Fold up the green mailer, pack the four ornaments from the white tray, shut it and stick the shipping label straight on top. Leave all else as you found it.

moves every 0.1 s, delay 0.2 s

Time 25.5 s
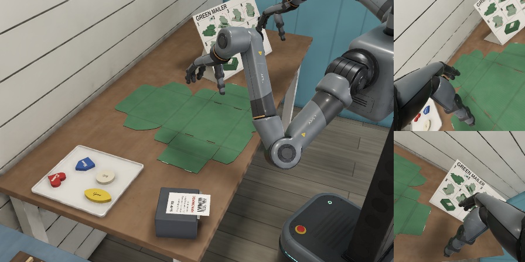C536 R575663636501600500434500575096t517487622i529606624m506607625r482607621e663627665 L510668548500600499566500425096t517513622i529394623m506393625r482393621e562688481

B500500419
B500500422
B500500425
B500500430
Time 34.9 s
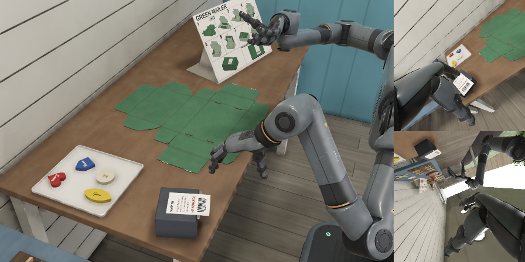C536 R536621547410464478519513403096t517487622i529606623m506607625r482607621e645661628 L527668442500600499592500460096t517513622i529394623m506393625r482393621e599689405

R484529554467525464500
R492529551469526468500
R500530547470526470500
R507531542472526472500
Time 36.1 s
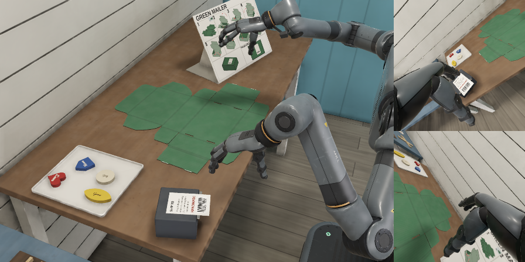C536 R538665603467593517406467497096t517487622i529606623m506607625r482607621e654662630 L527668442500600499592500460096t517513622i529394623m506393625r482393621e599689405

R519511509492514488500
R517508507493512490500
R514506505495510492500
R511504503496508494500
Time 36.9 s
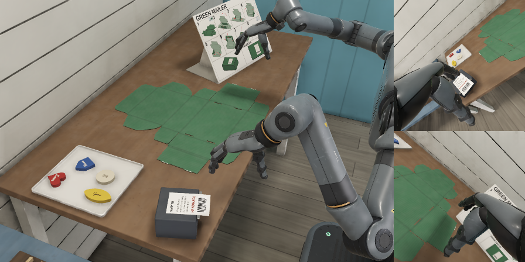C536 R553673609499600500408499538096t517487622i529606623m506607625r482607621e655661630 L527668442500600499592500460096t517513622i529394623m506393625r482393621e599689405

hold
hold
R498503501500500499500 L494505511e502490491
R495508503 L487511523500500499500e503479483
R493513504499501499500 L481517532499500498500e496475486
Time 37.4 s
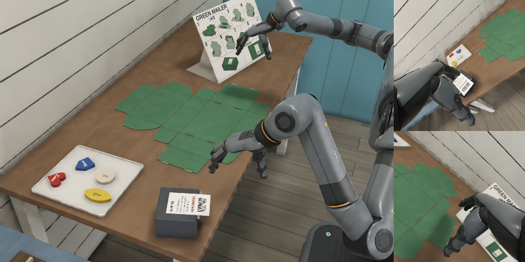C536 R554674609500600500408500539096t517487622i529606623m506607625r482607621e655661630 L527668442500600499592500460096t517513622i529394623m506393625r482393621e599689405

R492516506499502498500 L478520539e486481496
R490518507499502498500 L476521542500501499500
R489520507499502498500 L476521542500501499500
R489520506499502498500 L476520541500501499500
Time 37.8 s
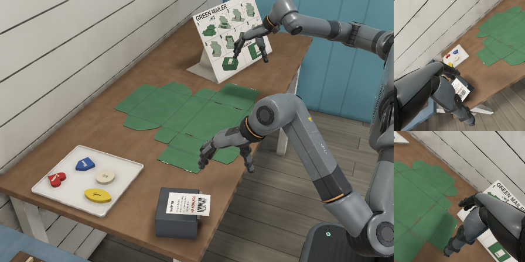C536 R551679611502600499409502541096t517487622i529606623m506607625r482607621e653663630 L520674455503600498592497460096t517513622i529394623m506393625r482393621e597679400

R490520507499502498500 L476520541500500499500e472499520
R489520507499502499500 L476521541500500499500e471506528
R489520507499502499500 L477521542500501499500e473507530
R489520507499502498500 L477521542500501499500e474505531
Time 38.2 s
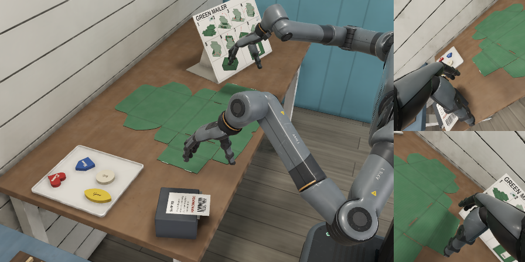C536 R547687614505600497410506543096t517487622i529606623m506607625r482607621e650666628 L509683472506600497591493460096t517513622i529394623m506393625r482393621e584676406

R489520507499503498500 L477521542500500499500
R489520506499503498500 L476520542500500499500
R490520507 L476520542499501500500
R490520507500502498500 L477520542499501500500
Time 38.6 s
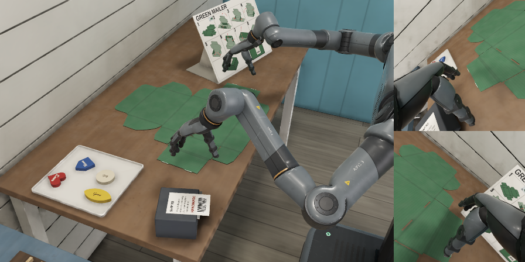C536 R542696617508600495412509546096t517487622i529606623m506607625r482607621e646668626 L499693490509600496591490459096t517513622i529394623m506393625r482393621e573678420

R490519507499502498500 L477521542500501499500
R491516505499502499500 L477521542500500499500
R493514504 L477520540500500499500
R495510503500501499500 L482515534
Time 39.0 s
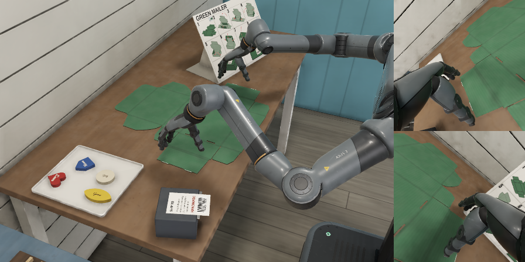C536 R537705620511599494414513549096t517487622i529606623m506607625r482607621e642671623 L489701508511599495590487458096t517513622i529394623m506393625r482393621e564679437

R496507503 L487510524500501501500
L494505513
R500501500 L498502504
R500500499
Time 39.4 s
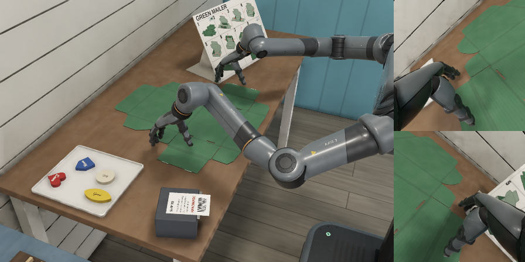C536 R535710622513599493415514550096t517487622i529606623m506607625r482607621e639672622 L481708522513599494590486458096t517513622i529394623m506393625r482393621e559677452

L500500499500500500500
R501501500 L501501500
R502509499 L503509498500499500500
R503517496 L505517495
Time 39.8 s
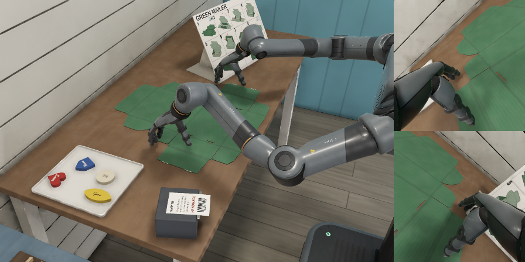C536 R535710622512599493415514550096t517487622i529606623m506607625r482607621e639672622 L480709523513599494590486458096t517513622i529394623m506393625r482393621e559677453

R503518496 L504518495
R502514498 L503515497
R501512499 L502512499
R500510500 L501510500
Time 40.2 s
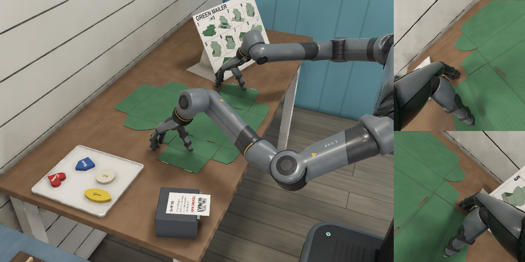C536 R536716621512599493415514550096t517487622i529606623m506607625r482607621e641675621 L481715521513599494590486459096t517513622i529394623m506393625r482393621e561680451

R500510500 L500509500
hold
L499508501
hold
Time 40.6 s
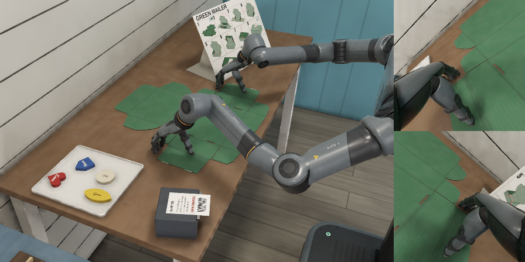C536 R536718620510599494414512550096t517487622i529606623m506607624r482607621e641676621 L482717521511599495590488459096t517513622i529394623m506392624r482393621e562681451

R501508499m500501501 L501508500m500500501
R508508496498499497500 L509507496
R515507493 L519507491499499497500
R521507491498499497500m500497502 L526506488m500505502
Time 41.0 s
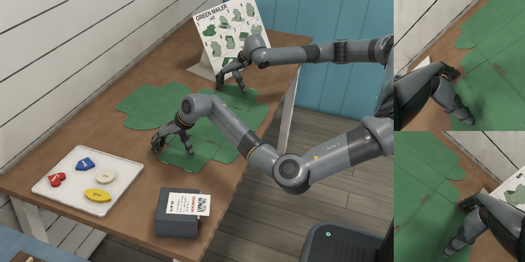C536 R536718620510599495414511550096t517487622i529606623m506608624r482607621e642676621 L482717521510599495591489459096t517513622i529394623m506391624r482393621e562681450

R523506490498499497500m500492503 L528505487499499497500m500508503
R524505490498499497500m500489503 L528505487m500510503
R523505490498499497500m500488503 L527505487499499496500m500510503e511504479
R523505490498499497500m500488503 L527504487m500510502
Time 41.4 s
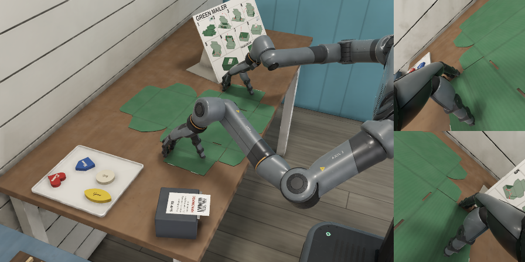C536 R544718616510599495414511549096t517487622i529607623m506614623r482607621e649677623 L493717516510599496591489460096t517513622i529393623m506388624r482393621e566686442

R524505490498499497500m500488502 L528504487498498496500m500511502
R523504490498499497500i500499500m500489502e518496505 L528504487m500511502
R523504490498499497500m500489502 L528504487499499497500
R523504490499499497500 L528504487499499497500
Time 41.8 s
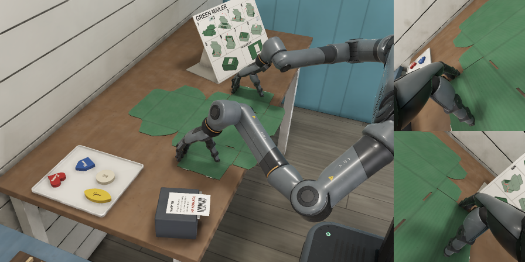C536 R554718612510599495413511547096t517487622i529606623m506609624r482607621e657677625 L504717511511599495592488462096t517513622i529394623m506392625r482393621e572688433

R524504490499498497500i500501500 L528504486m500507501
R523503490m500494501 L527503487499499497500m500506501
R523503490 L527503487499498497500
R520503491499499498500m500496500 L525502488m500504501
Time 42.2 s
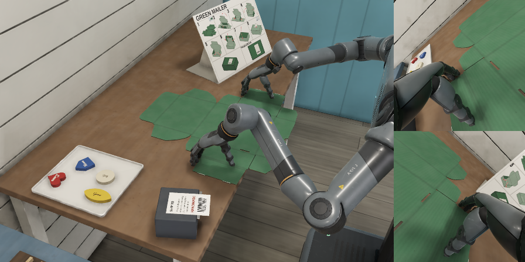C536 R563718608511599495412512545096t517487622i529606623m506604625r482607621e665675627 L516717505511599496592488463096t517513622i529394623m506395625r482393621e579690425

R517503492m500497500 L522502490499499498500m500503500
R510502495m500498500 L513502494m500502500
R504502498m500499501 Lm500501500
R501502500m500500501
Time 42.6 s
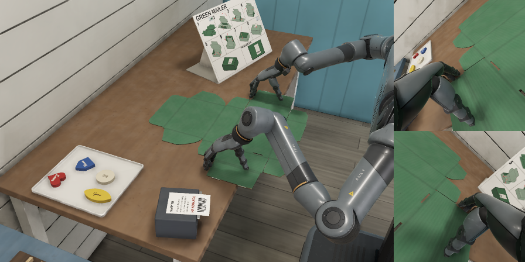C536 R571718605511599495411512544096t517487622i529606623m506603625r482607621e673674627 L526717501512599496593488465096t517513622i529394623m506397625r482393621e585691418

Lm500499500
R500500500m500501500 L499500500m500498500
R498490501m500502500 L497491501m500498500
R495479503499499500500m500502500 L497481504m500497500
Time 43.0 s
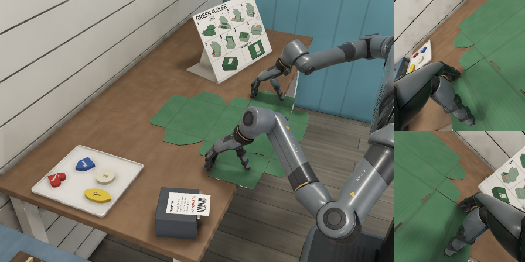C536 R571718604512599495411513544096t517487622i529606623m506604625r482607621e673674627 L526717501512599495593487465096t517513622i529394623m506397625r482393621e585691418

R493475506502494503500m500502499 L507478515501503501500
R491480509504489507500m500502499 L519482527502507502500
R490488511505486509500 L526492536502509503500
R489495513505485509500 L528501540502510503500
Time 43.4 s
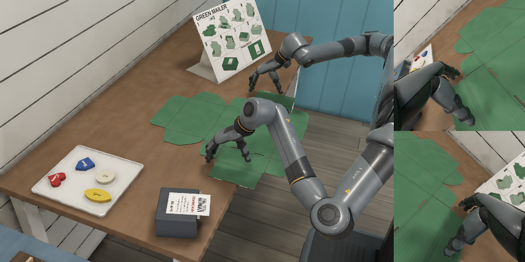C536 R569710606509600497408510539096t517487622i529606623m506606625r482607621e672671628 L528709505512599496592488462096t517513622i529394623m506394625r482393621e582690420

R488499513506485509500e511492502 L529505542502511503500
R488499513506485510500 L529505542502511503500e492506521
R489498512506485510500 L529505542502510503500e492505522
R489498513505485510500 L529504542503510503500
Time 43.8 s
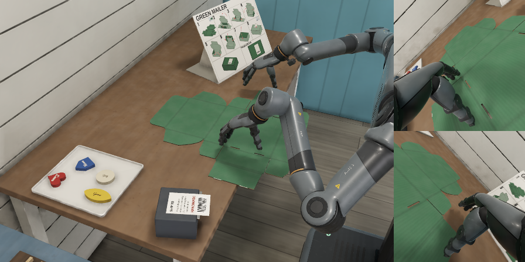C536 R563707612495600506402494517096t517487622i529606623m506607624r482607621e676667629 L540710523506600497585493448096t517513622i529394623m506394625r482393621e579693428

R489499513505485509500 L529504541503511503500
R489499513505485509500 L528505540503510503500
R489499513506485510500 L524507534502508503500
R489499512506485510500 L518509525502506502500
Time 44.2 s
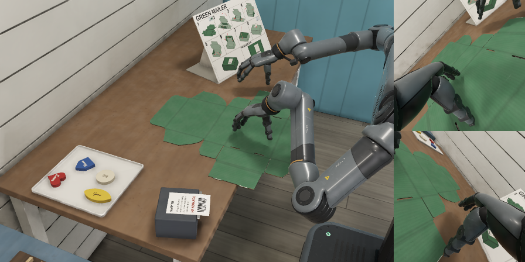C536 R558706618479597511402480493096t517487622i529606623m506607624r482607621e680665630 L552711541501600500576499435096t517513622i529394623m506394625r482393621e576695439

R488499512505485509500 L510513513501504501500
R488498512505485509500 L504515504501502501500
R488499512505485509500 L502512500503500505500
R489499514506485510500 L503507498504500509500
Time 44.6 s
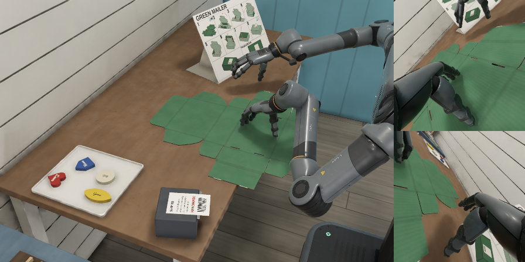C536 R552706623463592512410468469096t517487622i529606623m506607624r482607621e680661631 L559716550498600501571502429096t517513622i529394623m506394625r482393621e576698446

R489499514506486509500 L504502498505500512500
R489499513505487508500 L504501498506500514500
R489498511505486509500 L504502498507500515500e508502485
R489499512505484509500 L505502497507500516500e508502485
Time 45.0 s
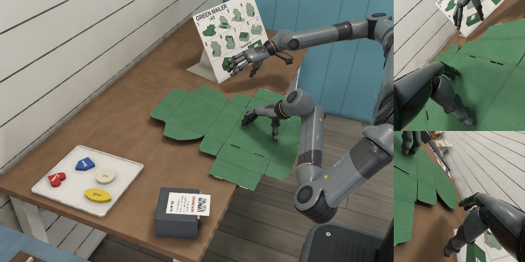C536 R546705629448585510424460448096t517487622i529606623m506607624r482607621e676655632 L559718550483598508569517430096t516513622i529394623m506393625r482393621e579700443

R489500513505484509500 L505502497507500516500
R488500514506485510500 L504502498507501516500
R488499514506485510500 L504502497507500517500
R488499513505485509500 L505503497507500516500
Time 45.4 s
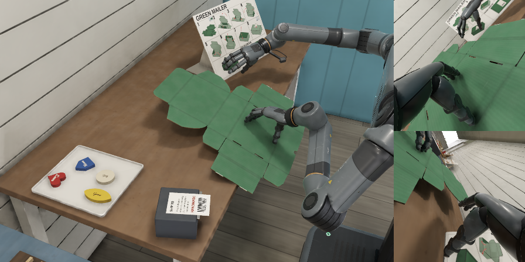C536 R541705635436576502445456430096t517487622i529606623m506607624r482607621e669669629 L561718550461590518562540433096t516513622i529394623m506393625r482393621e583701437

R492500508504490506500 L503503498505500511500
R496500503 L500502499t501501500
hold
hold
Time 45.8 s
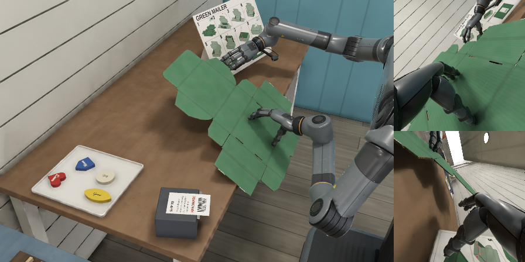C536 R537704639428569495463455418096t517487622i529606623m506607624r482607621e657675626 L561718549445580524553556437096t517513622i529394623m506393625r482393621e587702433

hold
Rt511507502i500505498m500502500
Rt542532500i501512494m500512498r499505498
Rt560563484i503526484m500527492r499512495 L500500500
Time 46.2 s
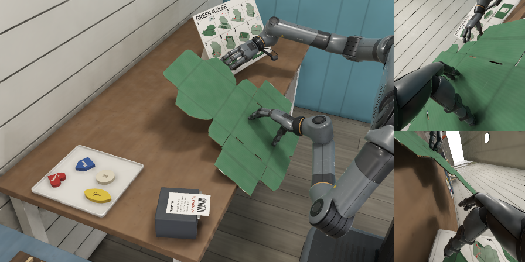C536 R537704639428569495463456418096t517487622i529606623m506607624r482607621e657675626 L561718549445580524553556437096t517513622i529394623m506393625r482393621e587702433

Rt547585464i504532475m500534485r497527485
Rt504588453i503525480m500528485r497530480
Ri501512488m500516489r498519487
Ri501504495m500509492r499510491
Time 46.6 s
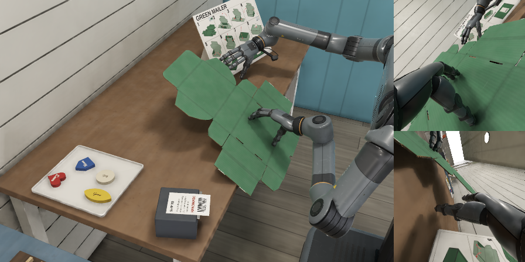C536 R537704639428569495463456418061t583558601i532633607m506638614r480626612e657675626 L561718549445580524553556437096t517513622i529394623m506393625r482393621e587702433

Rt489508496i500503496m500506493r499506494
R500501500t494504498
R499511499
R498524497500499500500m500501499
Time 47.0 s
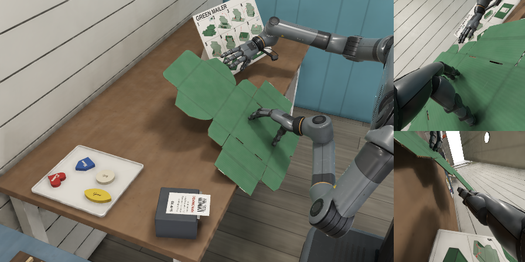C536 R537704639428569495463456418028t561601575i533641598m506651603r478643598e657675626 L561718549445580524553556437096t517513622i529394623m506393625r482393621e587702433

R490524485500497500500t499500500
R481514471500495500500
R476505463500493500500t499500500e478502494
R475501462500492500500e476499493
